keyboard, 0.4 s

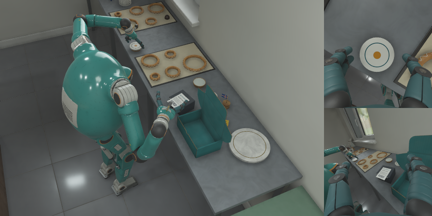R 67 1236 1152, 28 10 95, 94 19 -30, 126, tips 0 -75 146, 12 74 147, -12 74 147. L -170 1500 1940, 23 93 30, 80 0 -60, 115, tips 0 66 146, 12 -65 146, -12 -66 146. Base. Camera 1548, 1 75 66, 100 -1 0

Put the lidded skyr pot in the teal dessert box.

L> f2 x1
